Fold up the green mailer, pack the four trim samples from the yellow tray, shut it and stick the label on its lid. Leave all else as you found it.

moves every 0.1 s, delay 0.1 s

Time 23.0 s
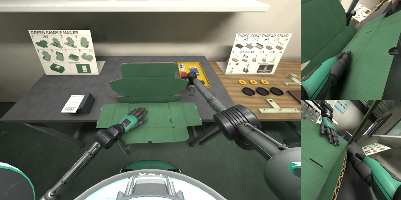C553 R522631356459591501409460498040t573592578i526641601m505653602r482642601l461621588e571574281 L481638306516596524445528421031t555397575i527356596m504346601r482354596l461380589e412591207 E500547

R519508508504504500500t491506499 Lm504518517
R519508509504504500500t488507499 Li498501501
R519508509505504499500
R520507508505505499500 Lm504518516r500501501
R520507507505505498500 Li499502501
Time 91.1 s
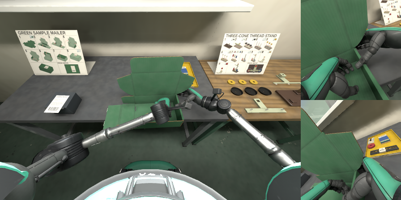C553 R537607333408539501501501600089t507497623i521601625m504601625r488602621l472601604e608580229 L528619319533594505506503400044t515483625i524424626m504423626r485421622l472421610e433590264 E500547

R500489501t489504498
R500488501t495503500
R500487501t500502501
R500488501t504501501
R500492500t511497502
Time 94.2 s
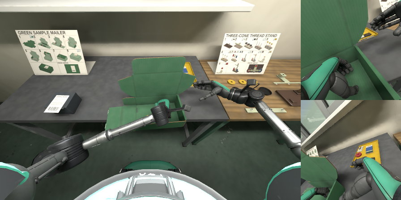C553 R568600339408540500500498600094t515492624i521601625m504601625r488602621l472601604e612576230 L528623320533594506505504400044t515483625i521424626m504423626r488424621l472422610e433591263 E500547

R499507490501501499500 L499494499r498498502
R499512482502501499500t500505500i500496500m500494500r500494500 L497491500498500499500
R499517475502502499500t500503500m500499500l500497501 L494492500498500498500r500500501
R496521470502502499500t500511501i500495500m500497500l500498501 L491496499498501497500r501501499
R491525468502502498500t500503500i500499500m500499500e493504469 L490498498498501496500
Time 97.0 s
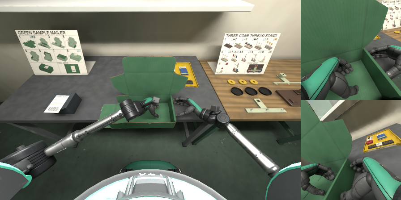C553 R537617323409542505503494600080t515499625i521594626m504594625r488595621l472596607e604583217 L511617318553585493499492400044t515483625i521424626m504423626r487423622l472422610e410586255 E500547

L500499498
hold
hold
R505499501 L498502500
R510498504t500502500i500498500m500497500r500496500l500498501 L496504499
R512498514500499501500t500507500i500492500m500491500r500491500l500493502 L496505499
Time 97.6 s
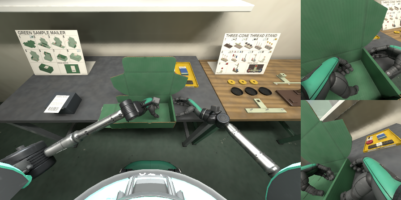C553 R537617323409542505503494600080t515499625i521594626m504594625r488595621l472596607e604583217 L511617317553585493499493400044t515483625i521424626m504423626r487423622l472422610e410586255 E500547

R511497524501499502500t500511500i500489500m500488500r500487500l500489502e495506521 L497504500501500499500
R509496531501499504500t500510500i500489500m500488500r500487500l500489501e492507527 L497503501
R509496532500499504500t500510500i500489500m500490500r500489500e491507528 L497503501
R508496534498500505500t500509500i500496500m500495500r500495500l500494500e490506531 L499504500
R509495537497501505500t500502500i500495500m500496500r500497500 L500507499
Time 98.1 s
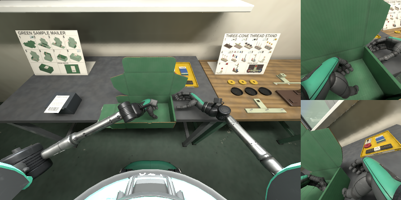C553 R542616334408538504502493600054t515511625i521581626m504579625r488579621l473582609e601586227 L509619317553584494499493400044t515483625i521424626m504423626r487423622l472422610e408586253 E500547

R509489538497502506500t500503500l500497500 L500508499
R507484535497501507500m500499500 L500509499
R505475528498501509500t501510498i500495499m500498499
R503468520500500510500t500501499i500498499m500499500 L500508498r499498501
R500465509500499509500t500499500i500501500m500500501
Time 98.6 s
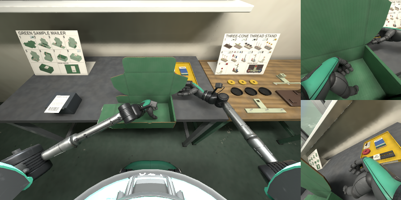C553 R546609351404526503503498600042t515519624i521575625m504575625r488576621l473578609e597587243 L509621318553584495499495400044t515483625i521424626m504423626r489425620l472422610e408586253 E500547

R497467500500498507500t499497501i500502501m500501501 L500507498r498497502
R496474495500498505500
R497481494500499504500 Lr497496502
R498489497500499502500 Lr497496502
hold
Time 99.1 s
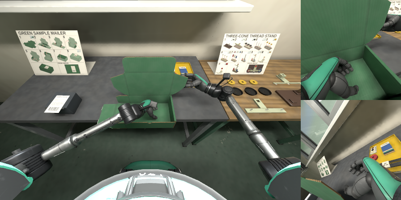C553 R545594352401515501501498600042t515518625i521575626m504575626r488576621l473578609e598586244 L509621318553585496499495400044t515483625i521424626m504423626r489425621l472422610e408586253 E500547

Lr497496502
hold
Lr497495503
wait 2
Lr497494502
R500501502
Lr496493502
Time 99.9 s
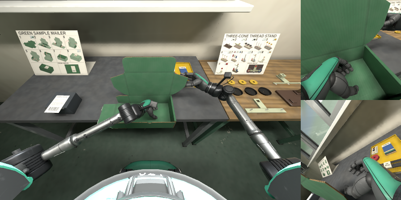C553 R545593352401514500500498600042t515518625i521575626m504575626r488576621l473578609e598586244 L509621318553585496499496400044t515483625i521424626m504423626r488425622l472422610e408586253 E500547

hold
hold
R501500492
R502501483 Lr497492501
R501501476500500501500e510499476
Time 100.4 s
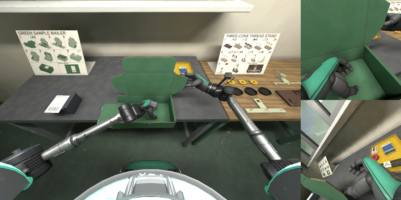C553 R545593350401515501500498600042t515518625i521575626m504575626r488576621l473578609e598586243 L509621318553585496499496400044t515483625i521424626m504423626r487425622l472422610e408586253 E500547

R498500475
R492500476t501499500
R487500478 Lr497492502
R482500482t502497500
R478500485t501500500i500496499m500497499r500498500l500496500
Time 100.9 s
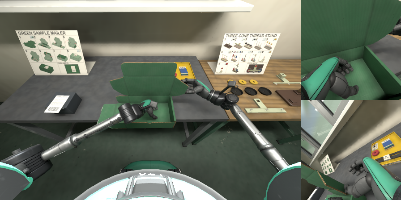C553 R542593338401514501501498600039t514522624i521575626m504575626r488576621l473578609e602586231 L509621317553585496499495400044t515483625i521424626m504423626r487424621l472422610e408586253 E500547

R474501490t501502500m500498499r500496500 Lr497491502
R472501494t501508499i500494499m500497499
R472501496t501515497i500492499m500497500
R473500497t501518495i500490498m500495499r500495500l500495500
R479501499499502500500t501518495i500489498m500494499r500495500l500494500
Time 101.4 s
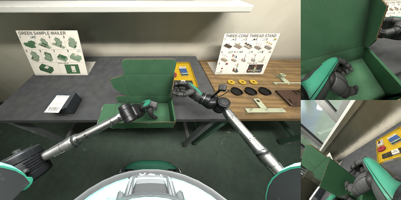C553 R530593334401514501500498600025t515531623i521569625m504571625r488572621l473574609e600587229 L509621318553585496499496400044t515483625i521424626m504423626r487423621l472422610e408586253 E500547

R485500502500503500500t502515495r500497500
R488501502500503500500t502513496i499489497m500494499r500496499l500496500 Lr498491503
R488501502500503500500t502513496i499488497m500493499r500496499l500496500
R489501503499504500500t502512496i499488497r500496499l500499500
R490500505499504500500t501511496i500488497m500494499r500496499l500498500 Lr497490502
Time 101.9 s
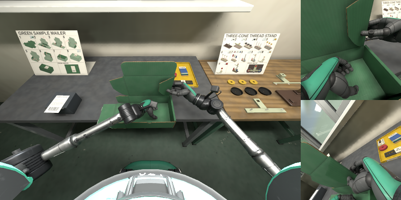C553 R524593335401514506506498600003t516545619i520561623m504564623r488566621l473567609e599588229 L509621318553585496499496400044t515483625i521424626m504423626r488424622l472422610e408586253 E500547

R490500506500503500500t501511496i500488497m500494499r500498500l500498500
R490501505500503500500t502512495i500488496l500499500
R492501503t501509497i500489497l500499500
Rt501505499i500492498 Lr499492502
Rt500501500i500494498m500497499 Lr499493502
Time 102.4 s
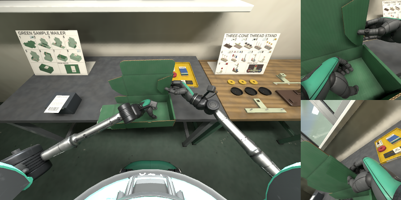C553 R523593337402513512512498599001t516545620i521560624m504562624r488565621l472567609e599587230 L508621318552585497500496400044t515483625i521424626m504423626r487421622l472422610e408586253 E500547

Rt500497501i499496499m500499500
Rt500494502i499498499r500499500 Lr499494502
Rt500494502i500499500r500501500
Rt500497501l501500500
R498501500m501500500 Lr499495502
hold
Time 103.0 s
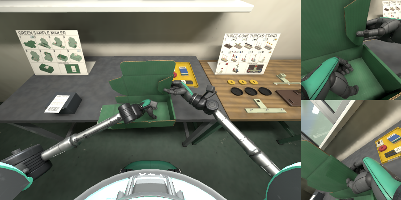C553 R522593337402514511511498599009t515538622i521560624m504562624r488565621l473567609e600587230 L509621318553585496500496400044t515483625i521424626m504423626r487421622l472422610e408586253 E500547

Rl499501500 Lr499496502
Rt501502500m500499500 Le504504496
Lr499496502e511512487
Rt501503500l500499500 Lr499496502e518519478
Rt501502500 Lr499496502e523521473
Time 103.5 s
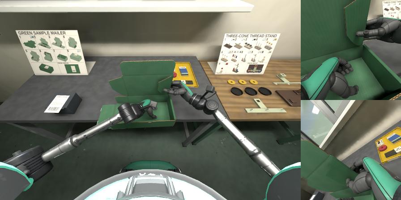C553 R522593337402514511511498599009t515538622i521561625m504563625r488566621l472568609e600587230 L508621318552585496500496400044t515483625i521424626m504423626r488422622l472422610e410588251 E500547

Rt501501500e503497502 L504509497e525520472
Rt500499500i500499500r500501500 Lr499497502e525517475
Rt500497501m500499500 L503509497
Rt500497501i499500500
Lr498498501
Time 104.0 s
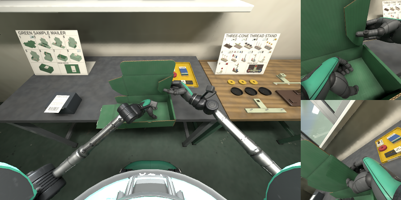C553 R522593337402513511511498599010t515537623i521561625m504563625r488566621l472568609e601587231 L508621318553585497500496400044t515483625i521424626m504423626r488422622l472422610e419596240 E500547

Rt501499500m499500500r500501501
Rt501499500i500499500
hold
Rt501502500m500499500r500499500 Lr498499501
Rt501503500i500498500
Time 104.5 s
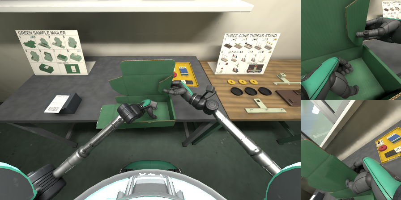C553 R522593337402514511511498599014t515534624i521562625m503564625r488568622l472568609e601587231 L508621318553585497500496400044t515483625i521424626m504423626r488422622l472422610e419596240 E500547

hold
Rt501501500r500499500e494504498 Lr498500502
Re486510495
Rt500499500i500499500e480514493
Rr500499500e481513494
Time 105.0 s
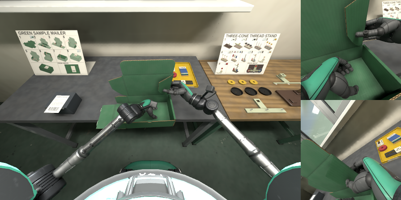C553 R522593337402514511511498599013t515535624i521562626m504564625r488566622l472568609e598588229 L508621318553585497500496400044t515483625i521424626m504423626r487422622l472422610e419596240 E500547

Rt500499500 Lr499500501
R499501501
Rt500499500i500500499m501500500 Lr499501501
Ri500499499
hold
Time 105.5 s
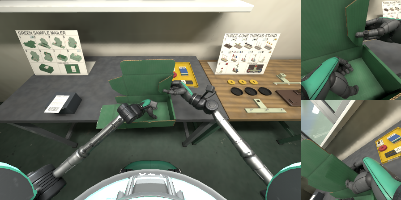C553 R522593337402514511511498599015t515533624i521562626m504564625r488566622l472568609e594592228 L508621318553585497500496400044t515483625i521424626m504423626r488422621l472422610e419596240 E500547

Rt501501500r500498499
Rt501503499l499500500
R499500498t500501500i500499500r500499500l499500500
R498500496500499500500t500499500i500501500r500501500l500501500 Lr499502501
R498501499500498500500t500498500i500501500m500501500r500502500
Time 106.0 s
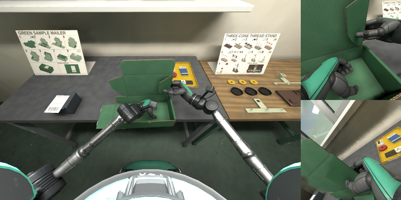C553 R521593336402514511511498599016t515533624i521563625m505565626r488566622l472569609e594592227 L508621318553585497500496400044t515483625i521424626m504423626r488423621l472422610e419596240 E500547

R498500504t500497500i500502500m500502500r500502500l501502500
R498500509499498500500t500497500i500502500m500503500r500502500l500502500
R499500510t500494500i500504500m500505500r500504500l500505500 Lr498501502
R501500509500498500500t500488500i500510500m500509500r500509500l500509500
R504501507500498500500t500485500i500510500m500508500l500508500
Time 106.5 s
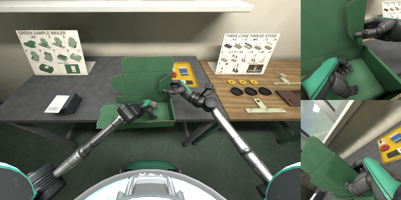C553 R521593339401514508508499600026t515527624i521567625m505569626r488570622l472573609e593592231 L509621318553585497499496400044t515483625i521424626m504423626r488423622l472422610e419596240 E500547

R506500505500498500500t500487500l500504500
R507500503t501491500 Lr498502501
R512500502500498500500
R519500502500497500500t501499500
R524500502500497500500t500502500
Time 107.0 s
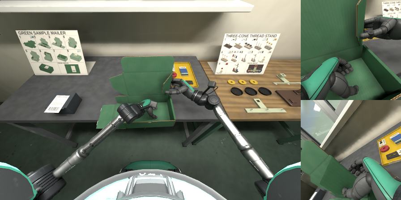C553 R525593340401514504504498600051t515510624i521576625m504576626r487577622l473579609e593592233 L509621318553585497499496400044t515483625i521424626m504423626r487423622l472422610e419596240 E500547

R525500503501497500500t500503501
R525501501501499500500t500505501
R525500499502501500500t500505500 Lt500501500i500499500m500499500r499500500l500498500
R525500497502503500500 L499502495t500505500i500495500m500495500r499496500l500495500
R524500496502503499500 L494493494r499495501
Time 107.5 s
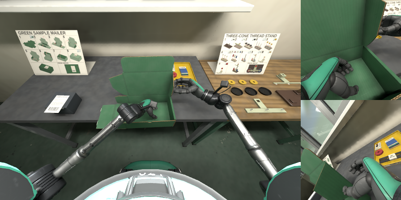C553 R537593340401514503502496600045t515516625i521576625m504576626r487577622l473579609e595591232 L509621318553585496499496400045t515483625i521423626m504423626r487423621l472420610e419596240 E500547

R515501486499504494500 L479486496497499497500r499496501
R503502473496506488500 L464482500499498495500r500498500
R494501463495507484500 L451484499499498495500r501500499
R492501461494507483500 L445487498499498495500
R491502461494507483500 L443490499500498494500
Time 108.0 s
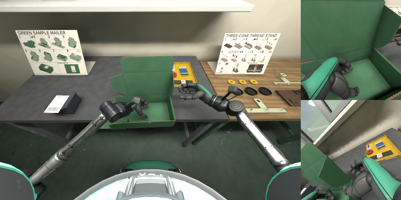C553 R541594329405531511512499599044t516517624i521576625m504576626r487577622l473579609e604584220 L493614316557582495501493400054t515488625i521419626m504418626r487418622l472417610e409592235 E500547

R490502462494507484500e520471474 L444493503502499494500
R488501463495506484500e495497469 L445497508504501493500
R487501467495507484500e479514468 L445501513506504493500
R478500479495502483500e480520493 L445503517507505493500
R466500492496495484500 L445504519508505493500e479467498
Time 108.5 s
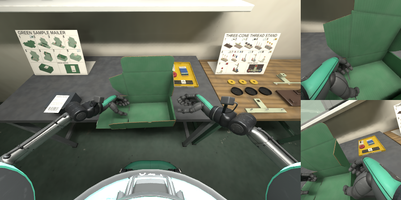C553 R536595311420557518524504597044t515517624i521576625m505576626r487577622l473579609e610574205 L466612320566575499498500400054t515488625i521419626m504418626r487418622l472417610e387573226 E500547

R457499500497489484500 L446505522508504492500e494491495
R453500501497488484500 L449505525508505492500e510516494
R451499501497488484500 L464503534508505494500e518528511
R450498501498488484500 L484500544507505497500
R451503504498489485500 L500500552505504499500
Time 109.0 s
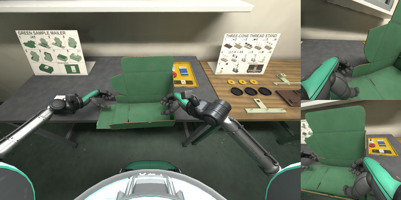C553 R514596310437577501508505600044t515517624i521576625m505576626r488577622l473579609e602586225 L443613334574567503491514401054t515488625i521419626m504418626r487418622l472417610e385571227 E500547

R454508507498490487500 L507499555504503500500
R462522512498493493500 L517499539
R471536515499497499500 L526499517
R480547515500499502500 L528500502
R486551511500500502500 L524499498
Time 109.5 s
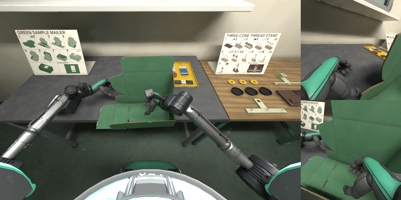C553 R495607315449585492497507600044t515517624i521576625m505576626r488577622l473579609e585593244 L451613352575566502487518402054t515488625i521419626m504418626r487418622l472417610e396579245 E500547

R493541506 L514499499
R498525503 L506500500
R500513501
R501510500
R501507499
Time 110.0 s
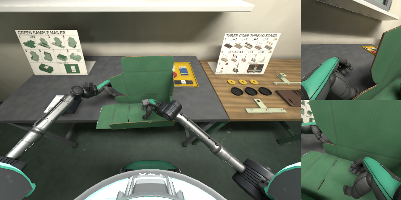C553 R492621318448585492496507600044t515517624i521576625m505576626r488576621l473579609e582595241 L455613352575567503488518402054t515488625i521419626m504418626r487418622l472417610e397580246 E500547

hold
hold
R500509498r498502501
R500511498 L500500499
R500511498498500501500 L497500491498499497500
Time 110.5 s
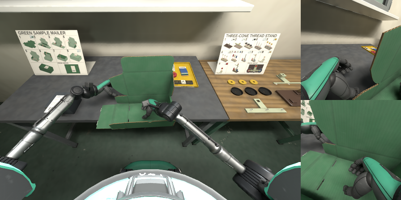C553 R492622319448585494496505600044t515517624i521576625m505576626r489575620l473579609e582596241 L455613352575567503488518402054t515488625i521419626m504418626r487418622l472417610e397580246 E500547

Rr497503502 L494502482495496494500
Rr497504503 L494504478493494490500
L498505478492494487500
R501511497r497505503 L502506480491494485500
Rr497506503 L505507482491495484500
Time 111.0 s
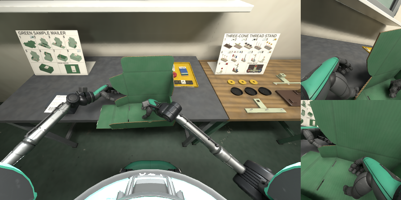C553 R492622319447585495496504600044t515517624i521576625m505576626r488574620l473579609e582596241 L454614342585553503499508400053t515486624i521419626m504418626r487418622l472417610e394581235 E500547

Rr496507503 L510506484493496483500
L515505486496498482500t500503500
Rr496507503 L521504490498499487500t500503500e515513490
Rr496508503 L526503494499500492500e510508496
L530501498t500503500
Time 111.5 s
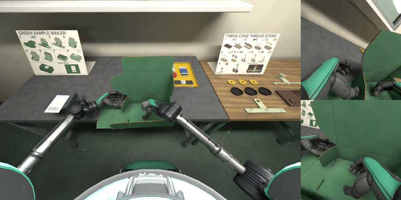C553 R492622319448585495496504600044t515517624i521576625m505576626r488575621l473579609e582596241 L461615336594533503503501400053t515487624i521419626m504418626r487418622l472417610e400586229 E500547

Rr496508503 L529500503500500499500
Rr495509503 L523498509500497500500
L517498513500496500500
L513498515500495500500
Rr495510503 L511499517500495500500t501499500
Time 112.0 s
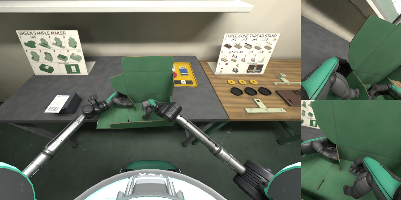C553 R492621319447585495496504600044t515517624i521576625m505576626r488575621l473579609e582596241 L473615339595531506506501400057t514490624i521419626m504418626r487418622l472417610e403588232 E500547

L509500518500494501500t502498500
L507500516500495501500t502497500
Rr495511503 L501500506t502496500
L496500497
L492501491499501500500t502496500
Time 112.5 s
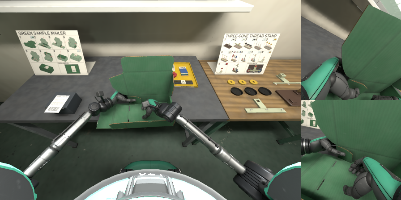C553 R492621319447585495496504600044t515517624i521576625m505576626r487575622l473579609e582596241 L476614344594531513513501401056t515489624i521419626m504418626r487418622l472417610e404589236 E500547

Rr495512502 L490501490t501497500
L483502491500502500500
L475502492500502500500t500498500
L469502495500502501500
Rr496512502 L468501497499501502500t499500500
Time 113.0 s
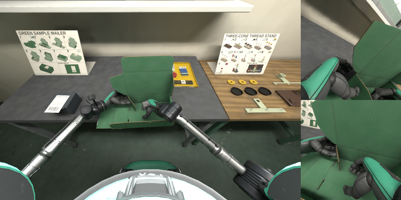C553 R492621319447585495496504600044t515517624i521576625m505576626r487576622l473579609e582596241 L467615339594532510511501401053t516487624i521419626m504418626r487418622l472417610e402588231 E500547

L468500498499500504500t499501500
Rr496513502 L471499498499500505500
L481500498499500504500
Rr495513502
hold
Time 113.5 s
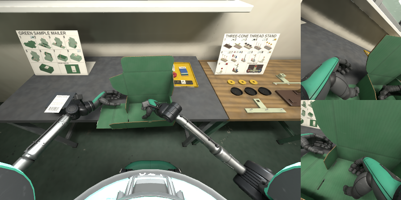C553 R492621319448585495496504600044t515517624i521576625m505576626r488576621l473579609e582596241 L454615337592538510511500401054t515487624i521419626m504418626r487418622l472417610e397584228 E500547

Rr495513502
hold
hold
Rr495514502 L500501502
L500502503
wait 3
R501511500 L497500493500501501500
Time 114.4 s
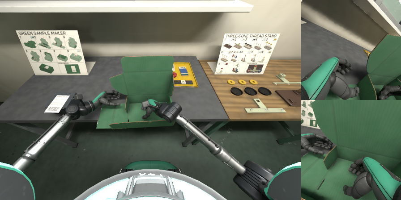C553 R492621319448585495496504600044t515517624i521576625m505576626r487576621l473579609e582596241 L454615338592537510511500401054t515487624i521419626m504418626r487418622l472417610e397584228 E500547

R501510500r495514502 L493500482500501502500e490490484
L488500469500502504500
L486500461500503504500
R501510500 L484499455501503505500
Rr496514502 L483499452501503505500
